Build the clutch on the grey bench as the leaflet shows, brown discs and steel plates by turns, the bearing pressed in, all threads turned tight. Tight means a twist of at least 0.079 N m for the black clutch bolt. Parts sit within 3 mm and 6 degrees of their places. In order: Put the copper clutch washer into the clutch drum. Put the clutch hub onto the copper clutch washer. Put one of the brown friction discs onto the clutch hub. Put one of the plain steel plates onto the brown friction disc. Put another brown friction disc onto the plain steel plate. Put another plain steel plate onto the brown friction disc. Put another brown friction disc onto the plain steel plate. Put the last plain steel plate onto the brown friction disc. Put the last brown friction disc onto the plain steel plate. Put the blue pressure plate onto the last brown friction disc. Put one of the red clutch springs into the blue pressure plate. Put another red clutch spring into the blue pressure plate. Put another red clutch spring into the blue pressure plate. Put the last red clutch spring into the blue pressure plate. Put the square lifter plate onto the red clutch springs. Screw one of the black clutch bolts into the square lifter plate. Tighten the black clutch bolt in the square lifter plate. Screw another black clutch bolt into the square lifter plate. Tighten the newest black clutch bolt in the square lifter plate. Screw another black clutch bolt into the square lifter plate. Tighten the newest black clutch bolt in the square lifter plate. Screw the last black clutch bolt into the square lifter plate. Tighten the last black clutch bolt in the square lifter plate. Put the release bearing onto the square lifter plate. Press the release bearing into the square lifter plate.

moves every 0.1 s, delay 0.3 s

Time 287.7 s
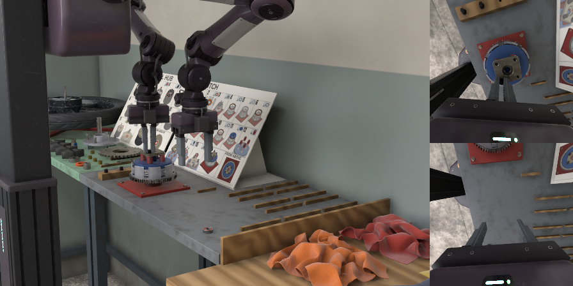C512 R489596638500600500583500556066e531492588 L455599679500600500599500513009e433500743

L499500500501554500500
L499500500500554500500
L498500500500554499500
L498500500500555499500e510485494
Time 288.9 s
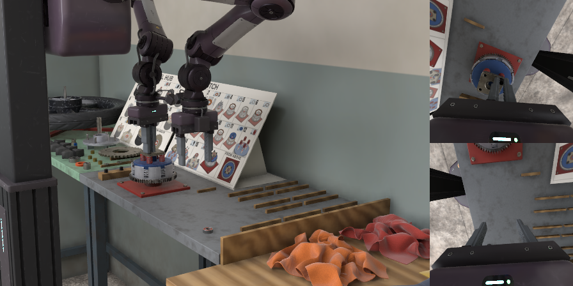C512 R489596638500600501583500555066e531492588 L455599679500600499428500431009e442487739

L499500500500528499500e499499502
L499500500500528500500e496504504
L499500500500527500500
L500500500500528500500
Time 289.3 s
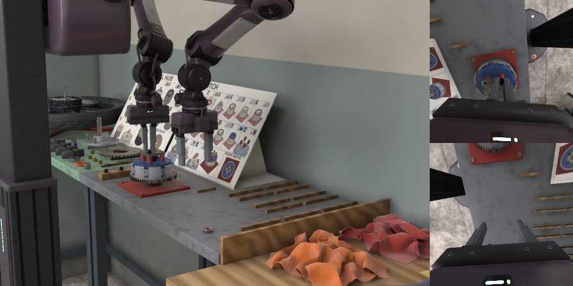C512 R489596637500600501583500556066e531492588 L455599679501600499403500474009e443486739

L500500500500527500500e502497498
L500500500500516499500
hold
hold
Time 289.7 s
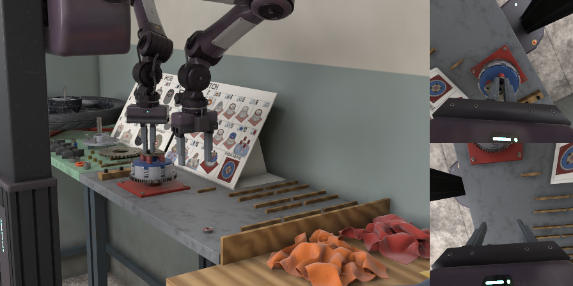C512 R489596638500600500583500556066e531492588 L455599679500600499401500516010e442486739

L499500499501501500510
hold
hold
hold
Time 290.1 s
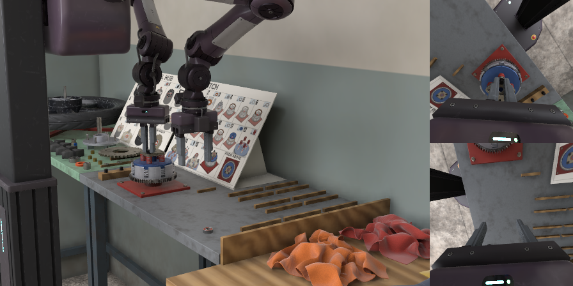C512 R489596638500600500583500555066e531492588 L455599679500600499403500524010e442486739

L499500500
hold
L499498500500499500506
L498492501500498500500
L496487504500494500500
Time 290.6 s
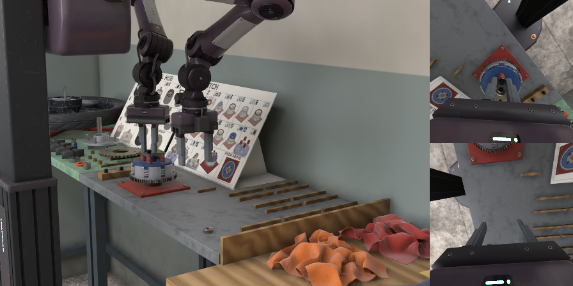C512 R489596637500600500583500556066e531492588 L455599679500600500403500525020e443486738

L491486511500483500500
L487489518500472499500
L483493522500462499500
L482497523500456500500e457510524
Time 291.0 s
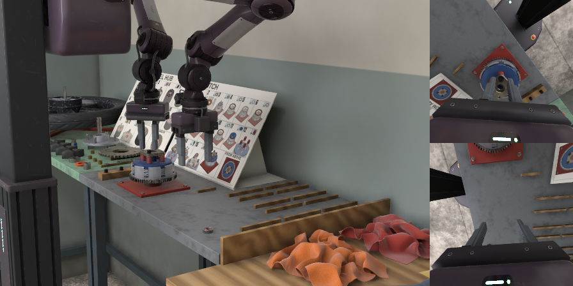C512 R489596637500600501583500556066e531492588 L454596680500600500402500520026e441484740

L483501523500454500500e452517521
L483505523500453500500e457511514
L484509521500453500500
L485513520500453500500
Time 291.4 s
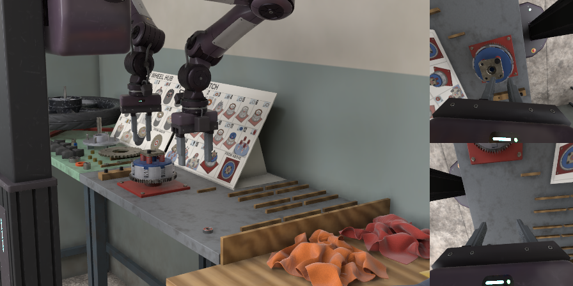C512 R489596638500600501583500556066e531492588 L448592689501600500406501466026e426485749

L486516520500453500500
L485518520500453500500e461515502
L484520521500454500500
L484521523500455500500
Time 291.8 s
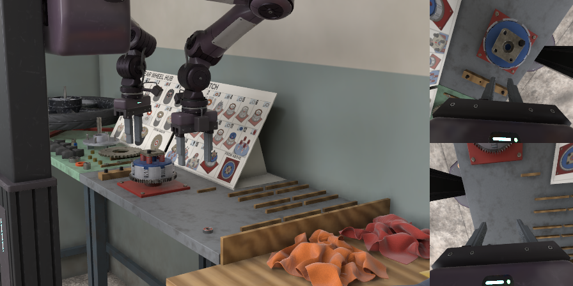C512 R489596638500600500583500556066e531492588 L441596699501600500453500412026e408489754

L485523522500458500500
L485525521500464500500
L489522515501478500500
L494517507
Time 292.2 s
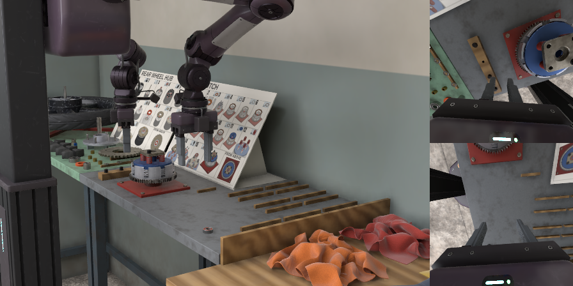C512 R489596638500600500583500556066e531492588 L434605709500600500523500403026e391494755

L498509502500499500500
hold
hold
hold
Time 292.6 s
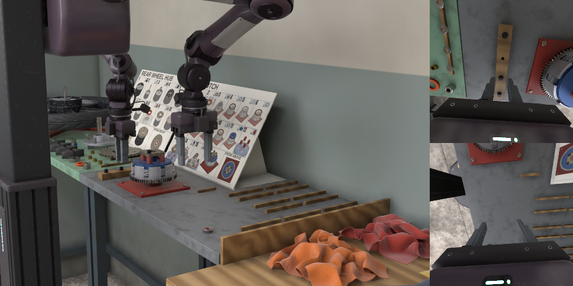C512 R489596638500600500583500556066e531492588 L430615716500600501555501417026e386497754

hold
L498503497
L498507496500500499500
L498509497
L499508498
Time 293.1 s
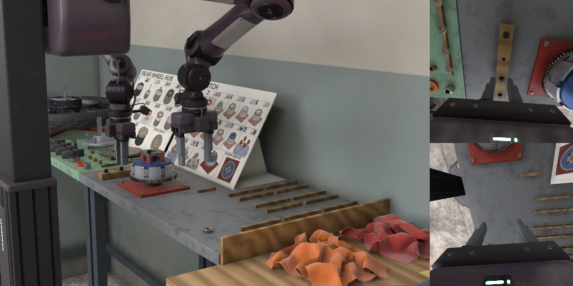C512 R489596638500600500583500556066e531492588 L430616716500600500556500417026e386497754

L500504499
hold
hold
L499499499500500500474
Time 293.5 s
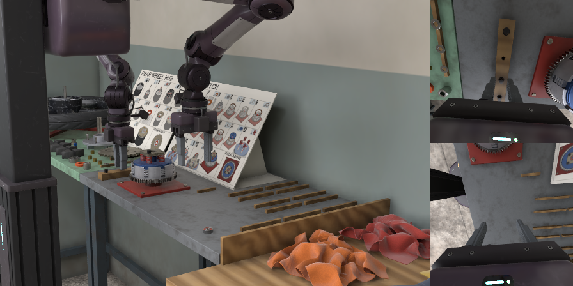C512 R489596638500600500583500556066e531492588 L429620715501600500556500417026e386499753

hold
hold
L500500499
hold
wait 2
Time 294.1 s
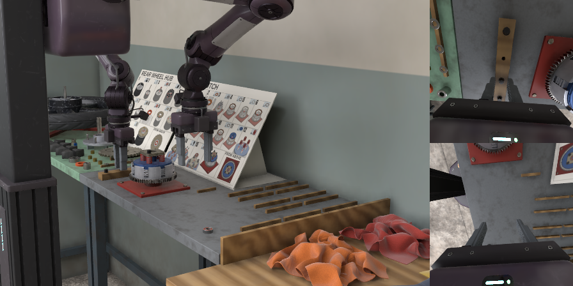C512 R489596638500600500583500556066e531492588 L429620715501600500555500417026e386499753

hold
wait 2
L500490499
L501480498500498500500
L505474495500488500500
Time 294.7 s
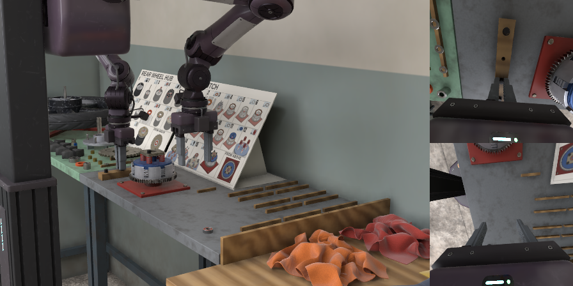C512 R489596638500600500583500556066e531492588 L429620715501600500555500417009e387499753

L510472491500476500500e503493502
L513473488500465501500e512496502
L516476487500456501500e516501501
L517479486500452500500e518502501
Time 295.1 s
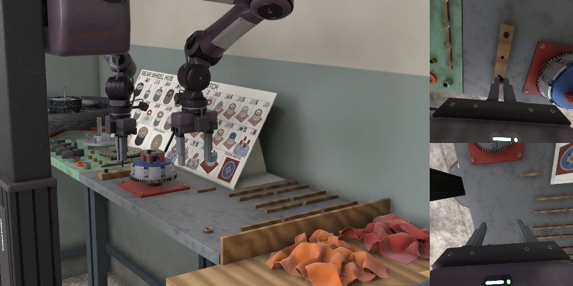C512 R489596638500600500583500556066e531492588 L431611714501600500566499425009e384497753

L516481486500451500500
L515482487500451501500
L514483487500451501500
L514483487501452500500
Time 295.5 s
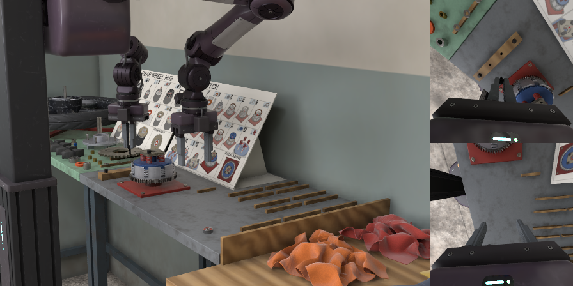C512 R489596638500600500583500556066e531492588 L438601709501600500598499482009e389496754

L515483487500452500500
L516484487500451500500e524499499
L516485486500451500500e533487499
L517488485500451500500e536483498
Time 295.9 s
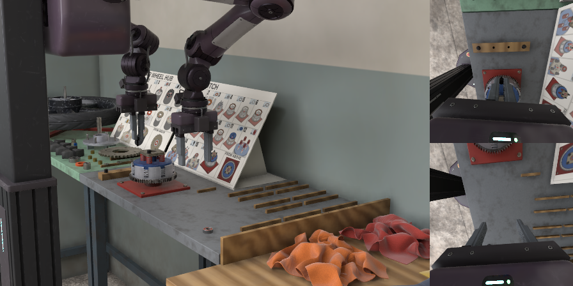C512 R489596638500600500583500556066e531492588 L445593703500600500585500553009e397498754

L517491485500453500500e533488495
L515498486500461500500e527497493
L513505487500472500500e522505492
L508511491500484500500
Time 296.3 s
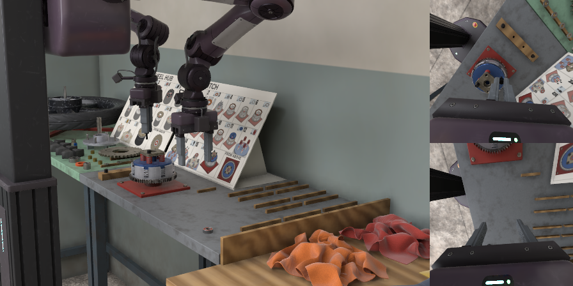C512 R489596638500600500583500556066e531492588 L452588697500600500526500596009e410494753

L504513496
L501509498
hold
hold
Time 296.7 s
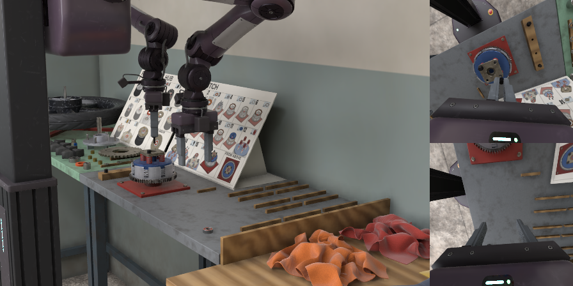C512 R489596638500600500583500556066e531492588 L458591693499600500491500600009e420495750

hold
L499500499500495500500
L499501499500488500500
L499502500500486500500
L499503500500488500500
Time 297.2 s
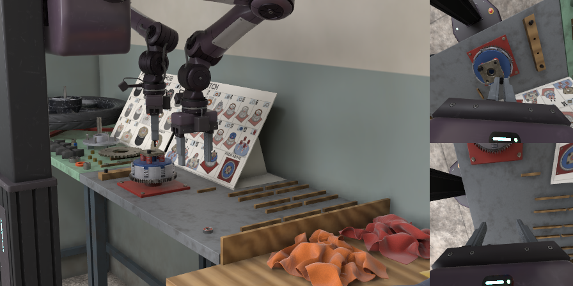C512 R489596638500600500583500556066e531492588 L458592693500600500491500600009e420497750

L499504500500493499500
L499505499500497499500
L499506499
L498506499
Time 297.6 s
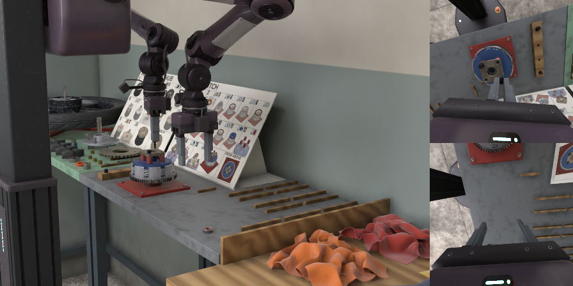C512 R489596638500600500583500556066e531492588 L458593693499600500473500596009e420499749

L498505500
L498505500
L498505500
hold
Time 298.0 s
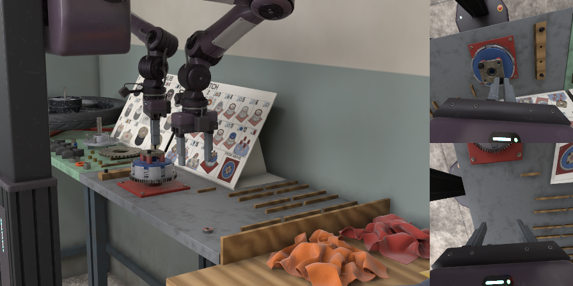C512 R489596638500600500583500555066e531492588 L458596693500600500470500595009e419500749

hold
L498500500500524500500e505493500
L498500500500549500500
L498500500500557500500
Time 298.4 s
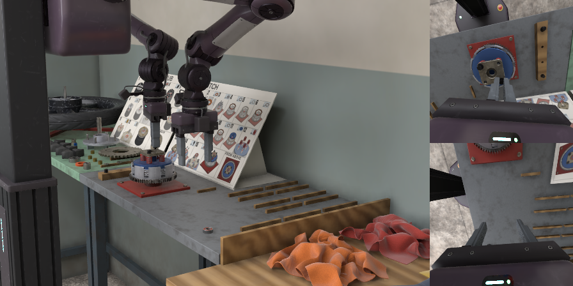C512 R489596637500600501583500555066e531492588 L458598692500600500470500595009e419501749

L498500500500557500500e508489499
L498500500500557500500
L498500500501557500500
L498500500501558500500e511487498
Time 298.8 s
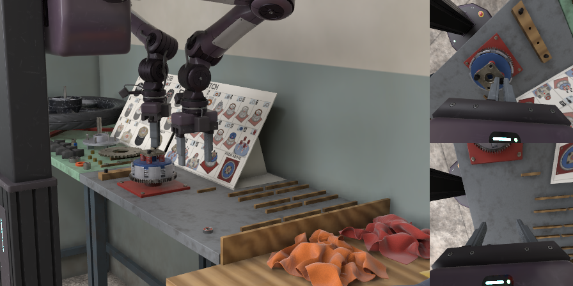C512 R489596637500600501583500556066e531492588 L458598692501600500527500596009e421498749

L498500500500558500500
L498500500500557500500
L499500500501557500500e511488497
L499500500501557500500
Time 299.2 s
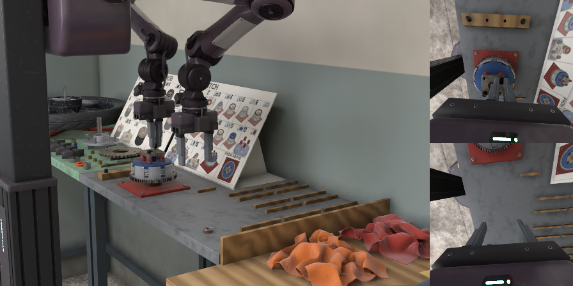C512 R489596638500600501583500556066e531492588 L458598692500600500591500541009e425492749

L499500500500556500500
L499500500500557500500e502497500
L499500500500557499500e498501501
L499500500500556499500e500500499
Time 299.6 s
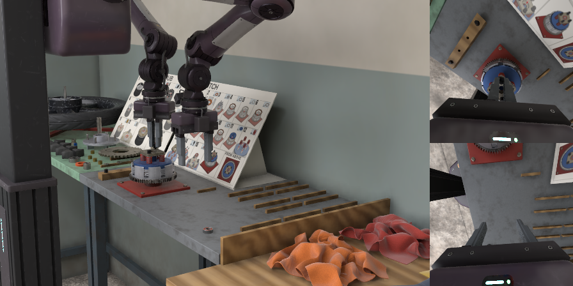C512 R489596638500600500583500555066e531492588 L458598692500600500590500456009e429487747

L499500500500557500500e502498499
L499500500500557500500e499501501
L499500500500557499500
L499500500500557499500e500500499
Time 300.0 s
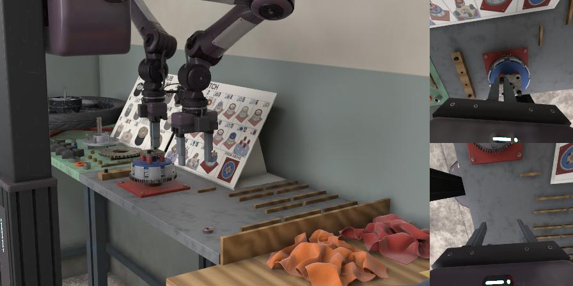C512 R489596638500600500583500556066e531492588 L458598692500600500525500403009e430486747

L499500500500557500500e500502499
L499500500500556500500e498503501
L499500499500556499500e499500501
L499500499500557500500e501500500
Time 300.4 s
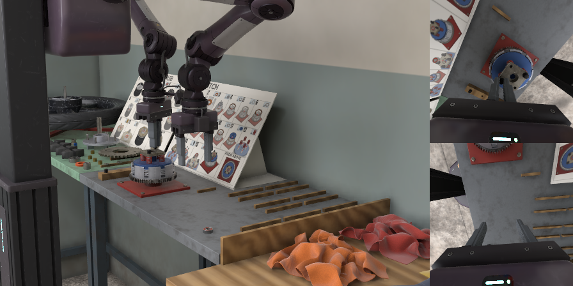C512 R489596638500600501583500556066e531492588 L458598692500600500441500419009e430486747

L499500499500553500510
L499500499500533500508
hold
hold
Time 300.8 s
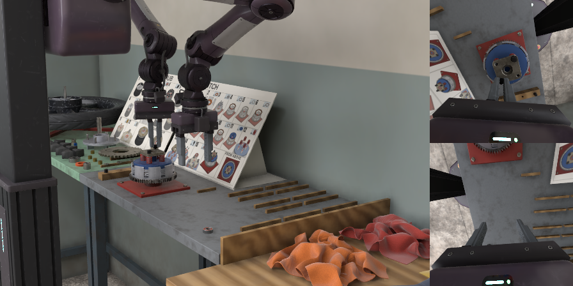C512 R489596638500600500583500555066e531492588 L458598693500600500400500493009e430486747

hold
L499499500
L499499500500496499500
L500499500500476500500
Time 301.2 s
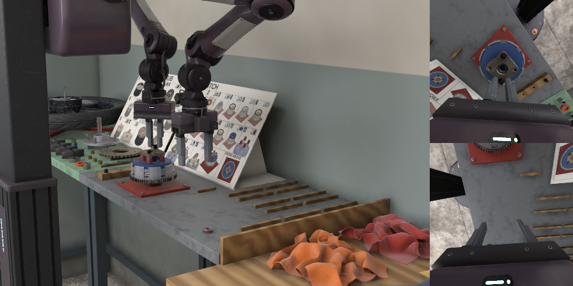C512 R489596638500600500583500556066e531492588 L458598692500600500402500522017e431485747

L499499499500455500500
L499500499500445500500
L499500500500443500500
L499500500500443500500
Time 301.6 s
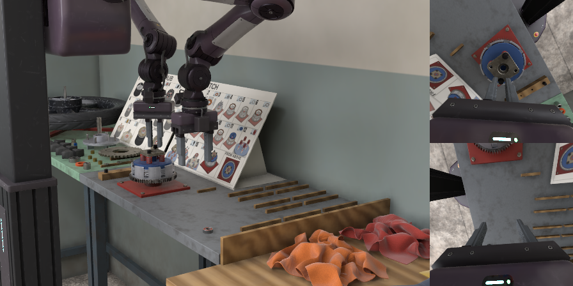C512 R489596638500600500583500556066e531492588 L458598693500600500400500506017e430486747

L499500499500444500500
L499500500500443500500e493510501
L499499500500443500500
L499499499500444500500
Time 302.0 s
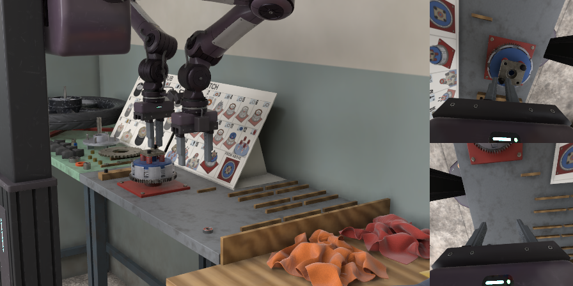C512 R489596638500600500583500556066e531492588 L458598692500600499430500428017e425492749

L499500499500443500500
L499500499500443500500e495510499
L499499499500444500500
L499499500500444500500
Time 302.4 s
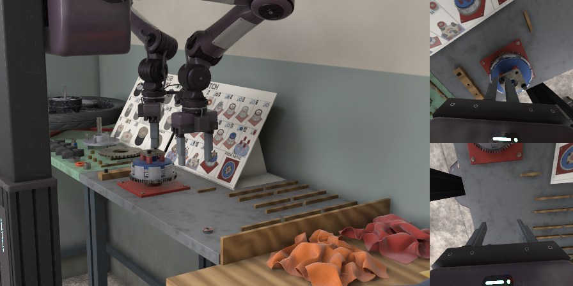C512 R489596638500600500583500555066e531492588 L458598693500600500510499400017e421497749

L500500500500443500500
L499500499500443500500e497507499
L499499499500444500500
L500499499500444500500
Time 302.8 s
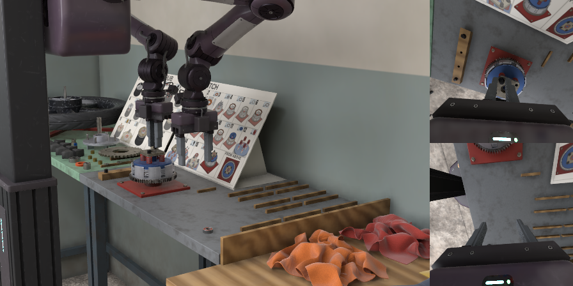C512 R489596638500600500583500556066e531492588 L458598693501600500583499444017e418502749

L499500499500443500500e500502499
L499500500500443500500e502497500
L499499499499443500500
L499499499499443500500e501500499
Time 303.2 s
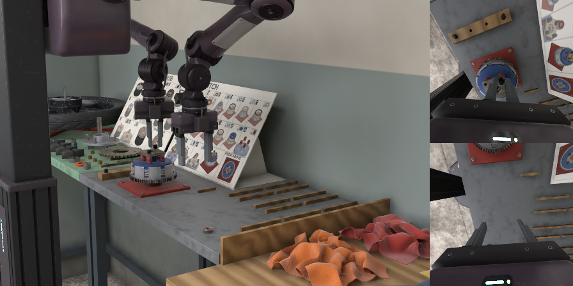C512 R489596638500600500583500556066e531492588 L458598692501600500596500527017e416505749

L499500500500444501500e504498500
L500500500500444500500
L500499499500447500483e496506499
L498499499500467500500
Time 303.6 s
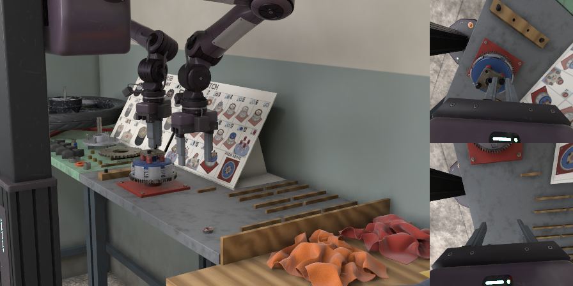C512 R489596638500600500583500556066e531492588 L458598692501600500541500591017e416505749

L499500499500489500500
hold
hold
L499499500
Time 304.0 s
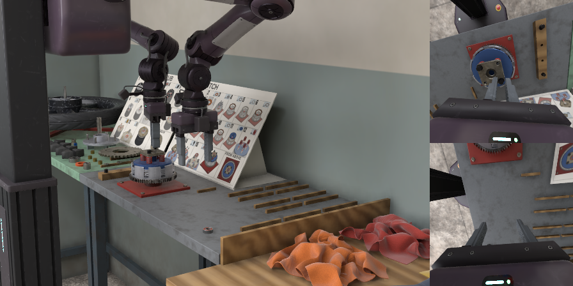C512 R489596638500600500583500555066e531492588 L458598693500600500471500596017e415507748

L499499500500504500500
L499499500500524500500
L499499500500546500500
L499499500500555500500e508490501
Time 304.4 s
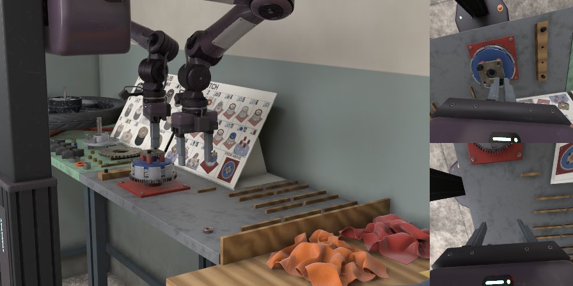C512 R489596638500600500583500555066e531492588 L458598692500600500470500595009e415507748

L499499500500556500500
L499499500500557500500
L499499499500557499500e507490500
L499499499500557499500
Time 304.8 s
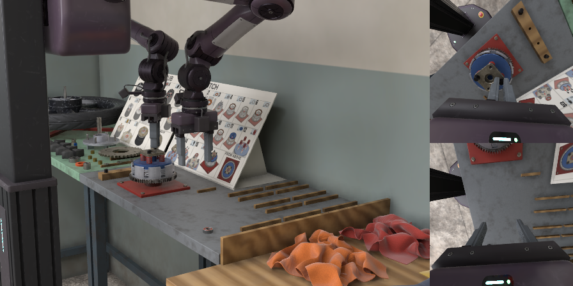C512 R489596638500600500583500556066e531492588 L458598692500600500527500596009e417504749

L499499499500557500500
L499499499500556500500e508489500
L499499499500556499500
L499499499500557499500
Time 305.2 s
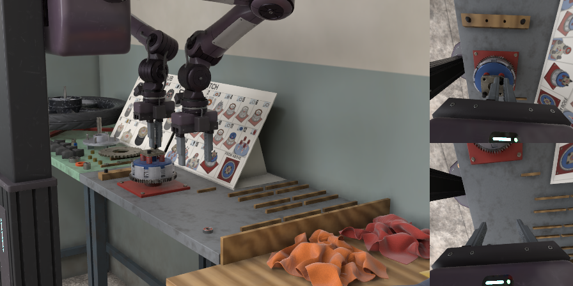C512 R489596638500600500583500556066e531492588 L458598693500600500591500541009e419500749

L499499499500557500500e509489499
L499499499500557500500
L498499499500557499500
L498499499500556499500e508487498
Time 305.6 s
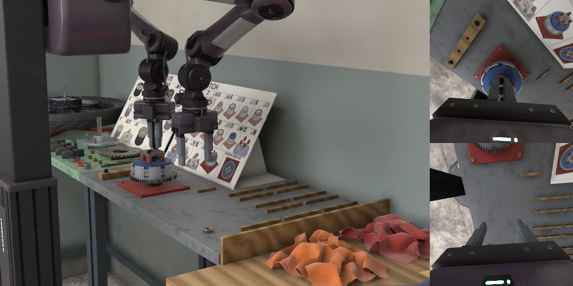C512 R489596638500600500583500555066e531492588 L458598693500600500590500456009e422496749

L498499500500556500500
L498500500500557500500
L498500500500557500500
L498499500500557500500e505494497
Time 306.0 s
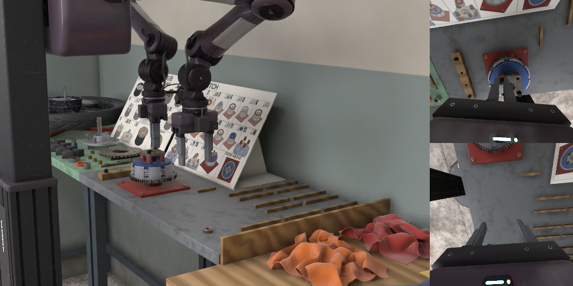C512 R489596638500600500583500556066e531492588 L458598692500600500525500403009e426491748

L498500500500557500500
L499500500500557500500e500501500
L499500500500556500500
L498499500500556500500e498502501
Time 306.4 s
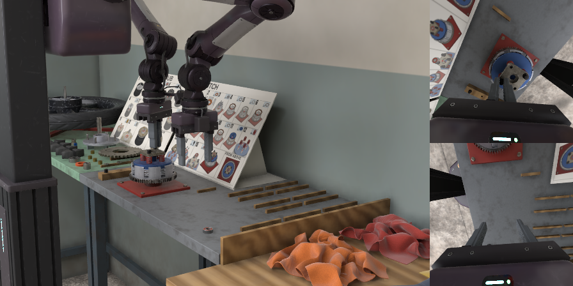C512 R489596637500600501583500555066e531492588 L458598692500600500441500419009e430487747

L499499500500553500510
L499499500500533500508
hold
hold
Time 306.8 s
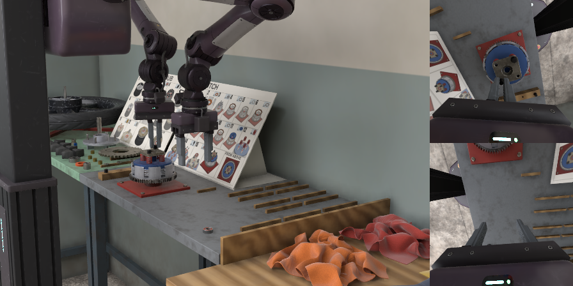C512 R489596637500600501583500556066e531492588 L458598692500600500400500493009e430486747

L499500500500500500500
hold
hold
hold
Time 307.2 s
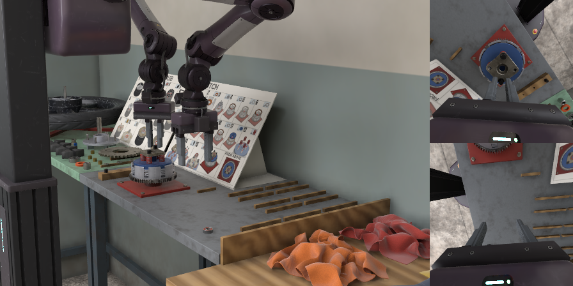C512 R489596638500600501583500556066e531492588 L458598692500600500402500522017e431485747

L499499499500476500500
L499499499500451500500
L499500500500444500500
L499500500500444500500
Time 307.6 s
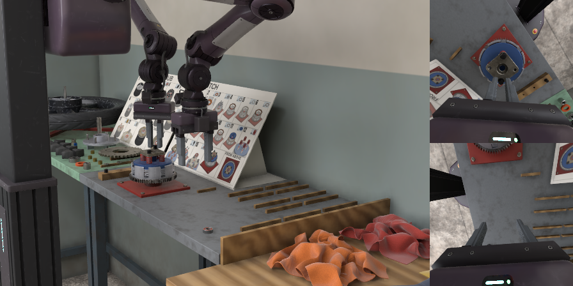C512 R489596638500600500583500556066e531492588 L458598692500600500401500517017e431485747

L499499500500443500500
L499499499500443500500
L499500499500443500500
L500500499500443500500e495509500
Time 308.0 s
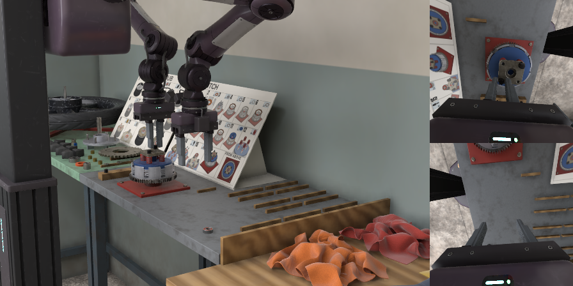C512 R489596638500600500583500556066e531492588 L458598693500600500423500436017e426491748

L499499500500444500500
L499499500500444500500
L499500499500443500500
L499500499500443500500
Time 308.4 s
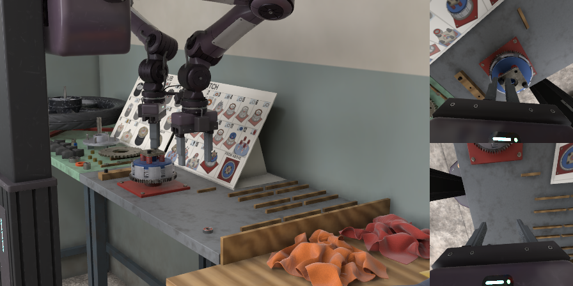C512 R489596638500600500583500556066e531492588 L458598692500600499499499400017e422496749

L499499500500443500500e496508498
L500499500500444501500
L500500499500444501500
L499500499500443500500
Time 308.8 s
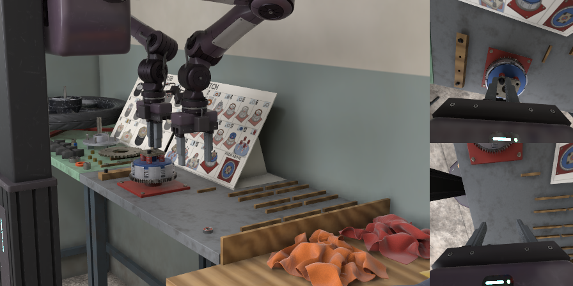C512 R489596638500600500583500556066e531492588 L458598693501600499576499435017e418501749

L499499499500443500500e496507499
L499499499500443500500e503497500
L499500499500444500500
L500500500500444500500e499503499
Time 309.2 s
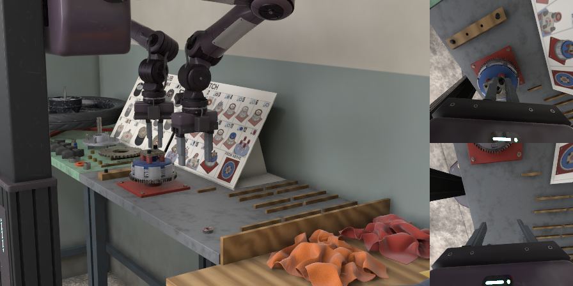C512 R489596638500600500583500556066e531492588 L458598693500600499599500517017e416505749

L499500500500443501500e503498500
L499499500500443501500
L499499499500443500500e498504499
L498500499500447500483
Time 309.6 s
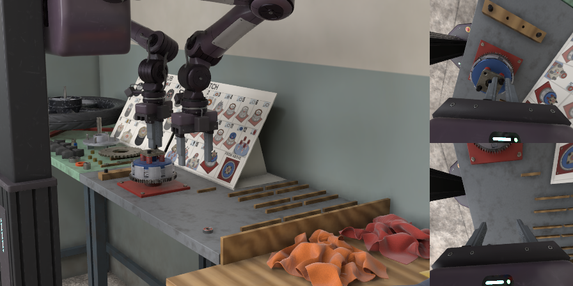C512 R489596638500600500583500556066e531492588 L458598693500600500551500586017e416506749

L499499499500467500500
hold
hold
hold
